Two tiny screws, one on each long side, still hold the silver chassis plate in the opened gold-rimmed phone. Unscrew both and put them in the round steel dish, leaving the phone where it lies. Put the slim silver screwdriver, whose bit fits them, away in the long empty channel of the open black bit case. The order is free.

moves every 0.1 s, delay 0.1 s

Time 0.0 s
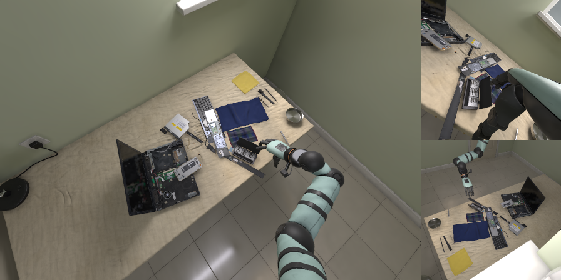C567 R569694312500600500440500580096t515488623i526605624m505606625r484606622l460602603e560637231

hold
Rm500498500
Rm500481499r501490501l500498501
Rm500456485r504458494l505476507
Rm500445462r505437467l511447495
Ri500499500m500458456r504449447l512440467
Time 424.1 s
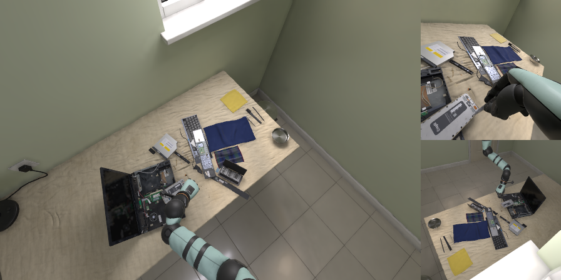C568 R471723270479598501557511581000t515539624i521553626m505553625r488543555l472540551e519646198

R498496500502496498500
R494495501503492497500
R491495500504489495500
R488495500505488495500
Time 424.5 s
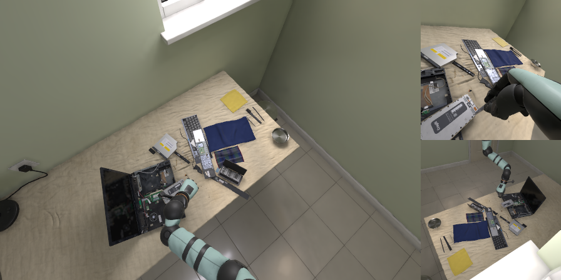C568 R470722270482598502551508585000t515539624i521553626m505553625r488543555l472540551e520646197

R489496501505489495500
R494498501503493497500
Rt503513495
hold
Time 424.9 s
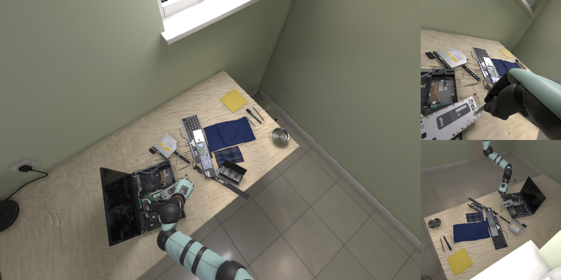C568 R466720271488599506538499592000t515539624i521553626m505553625r488543555l472540551e519646197

hold
hold
hold
hold
R500495501500500499500
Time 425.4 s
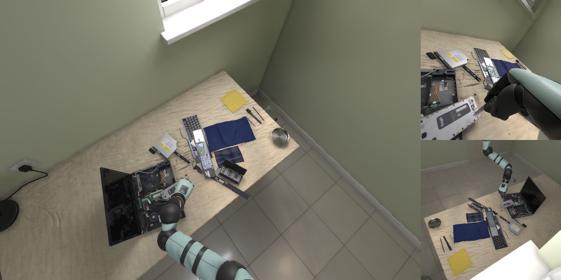C568 R466720271488599506538499593000t515539624i521553626m505553625r488543555l472540551e519646197

R501489501501500497500
R500484502502499496500
R501481502502499495500
R503480505502499495500
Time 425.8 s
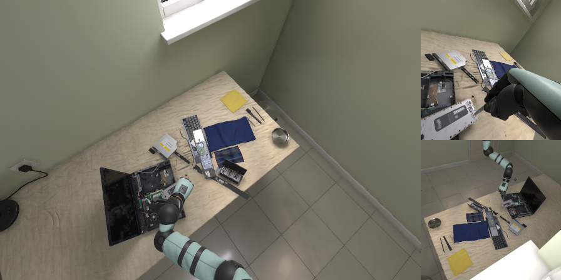C568 R467716271491599508537496593000t515539624i521553626m505553625r488543555l472540551e517646197

R506482508502499495500m500495498
R513486513501499496500t503512496m500496498
R517488517501499497500
R522490520501499497500
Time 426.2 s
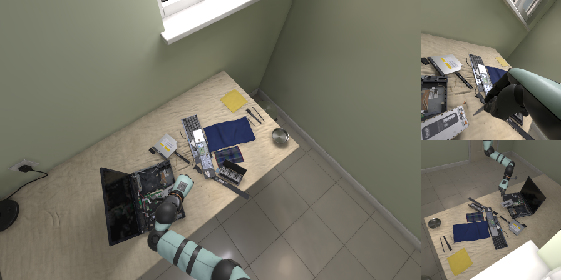C568 R470708275498599510535492593000t515539624i521553626m505553625r488543555l472540551e516646198

R522491521501499497500
R522491522501499498500
R521491521501499498500
R519492517501499498500
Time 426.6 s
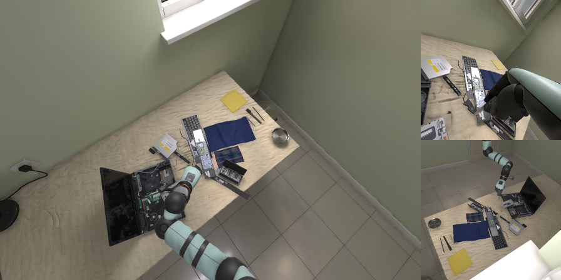C568 R480703284501599511533489594000t516539624i521553626m505553625r488543555l472540551e519646199

R514494512501499498500
R507498506
R502499502501500500500
hold
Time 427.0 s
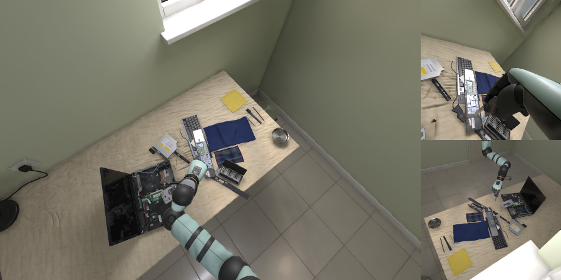C568 R486701290504599512532488594000t516539624i521553626m505553625r488543555l472540551e520646200

hold
B500499500
B500495500
B500486500
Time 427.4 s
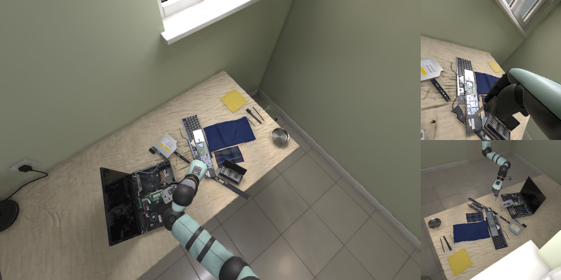C568 R486701290504599512532487594000t516539624i521553626m505553625r488543555l472540551e521646200

R500500501 B500475500
B500465500
B500457500
B500450500
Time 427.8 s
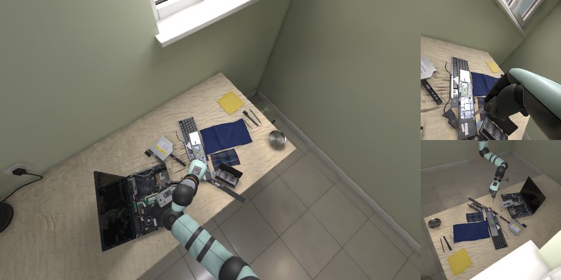C568 R482701292504599513531487594000t516539624i521553626m505553625r488543555l472540551e519646204

B500444500
B499439500
B499435500
B500434500
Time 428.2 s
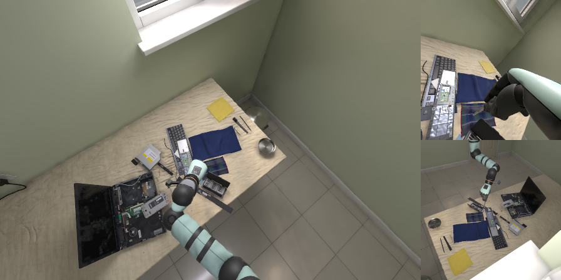C568 R483700300504599513531487594000t516539624i521553626m505553625r488543555l472540551e519645210

B501434501
B500435501
B500437500
B500441500
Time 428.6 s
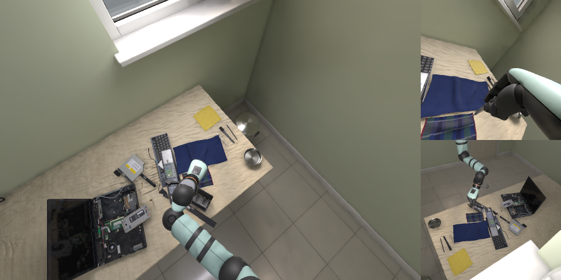C567 R483700299504599513531487594000t516539624i521553626m505553625r488543555l472540551e519646210

B500447500
B500455500
B500463500
B500472500
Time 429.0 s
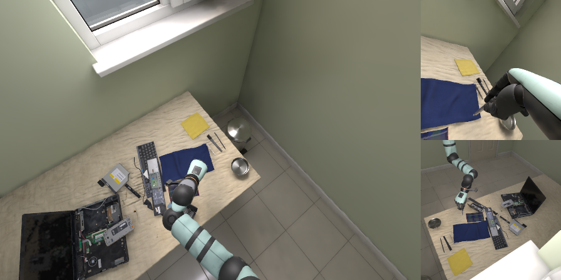C568 R487702296504599512532487594000t516539624i521553626m505553625r488543555l472540551e521648206

B500481500
B500491500
hold
R499500499
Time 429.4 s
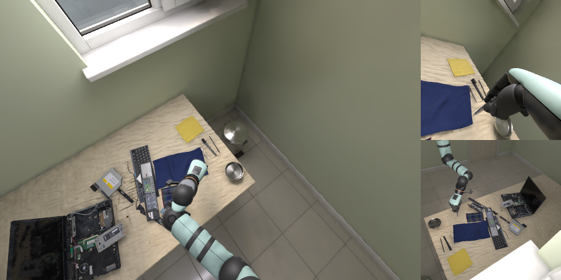C568 R479699293504599512532487594000t516539624i521553626m505553625r488543555l472540551e514645202

hold
hold
R509502502
R520504504
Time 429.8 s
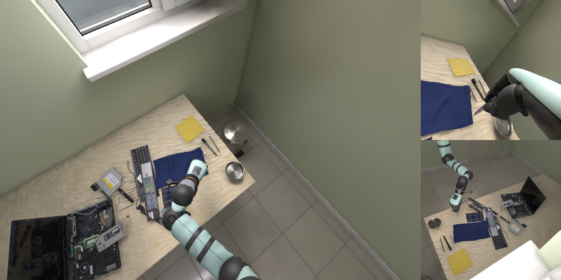C568 R479699293504599512532487594000t516539624i521553626m505553625r488543555l472540551e514645202

R531506506
R535507508
R538508508
R539508508
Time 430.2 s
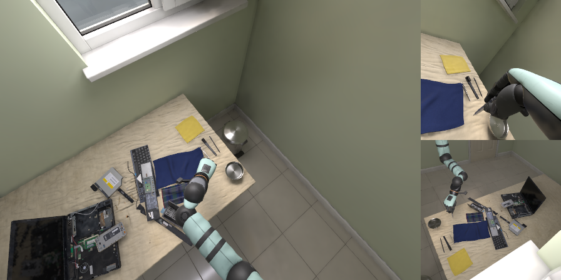C568 R491702295504599512532487594000t516539624i521553626m505553625r488543555l472540551e520645199

R539508508t502514495
R539507508
R539507508t502516494i499489495m500495498
R538508508t503517493i499488495m500494497
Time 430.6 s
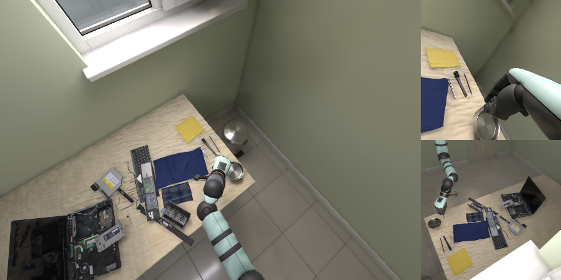C568 R508705299504599512532487594000t515539624i521553626m505553625r488543555l472540551e525646193

R535509508t503518493
R531510507i499488495
R524513505m500493497
R517515503t503515495i499489496m500495498
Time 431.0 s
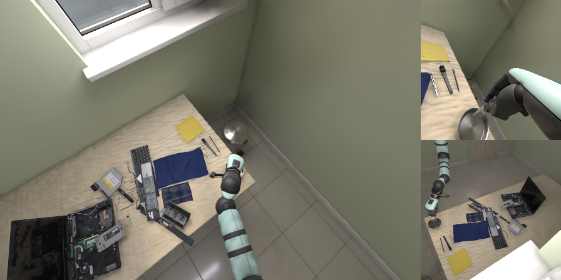C568 R524709302504599512532487594000t515539624i521553626m505553625r488543555l472540551e526646191

R510517502t503512496i499490496m500496498
R506519501
R504519501
R503518501
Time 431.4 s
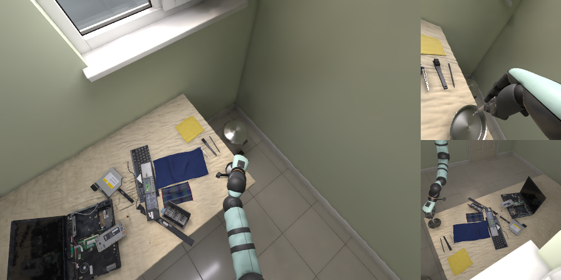C568 R529717303504599512532487594000t515539624i521553626m505553625r488543555l472540551e525646192

R502515501
R502512500
hold
R500502500
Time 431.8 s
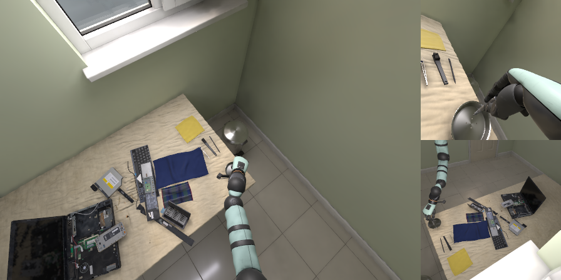C568 R531724303504599512532487594000t516539624i521553626m505553625r488543555l472540551e525646195

R500500500
hold
hold
hold
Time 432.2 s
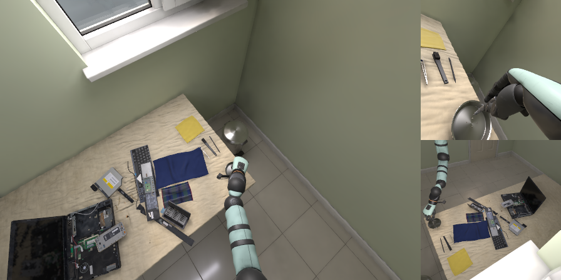C568 R531724303504599512532487594000t516539624i521553626m505553625r488543555l472540551e525646195

R500501502
R500501504
R500501504
R500502502
R500502501
